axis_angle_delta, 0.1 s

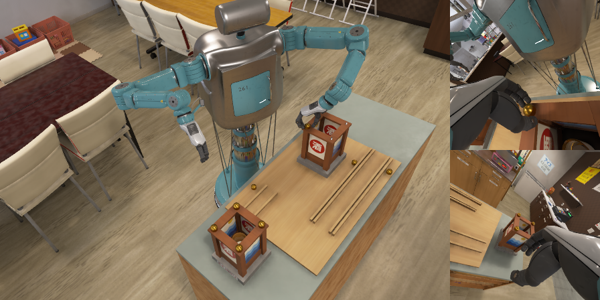R 400 -361 1156, 0 0 -100, 100 0 0, 46, tips 15 16 124, 21 77 125, 5 77 125. L 385 141 1054, 0 1 -100, 50 86 0, 30, tips 15 -25 124, 24 -69 125, 7 -70 125. Base. Camera 1279 -565 2101, -65 22 -73, 42 90 -10

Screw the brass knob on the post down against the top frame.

right position: 0.0 0.0 0.0; rotation: -0.84 0.43 -0.35 0.1; gripper: 4.6; thumb: 0.0 -0.1 0.0; index: 0.0 0.0 0.0; middle: 0.0 0.0 0.0
left position: -0.1 0.0 0.0; rotation: 0.00 0.00 1.00 26.0; gripper: 2.4; thumb: 0.0 -0.4 0.0; index: 0.0 0.5 0.0; middle: 0.0 0.5 0.0
base: 0.0 0.0 0.0
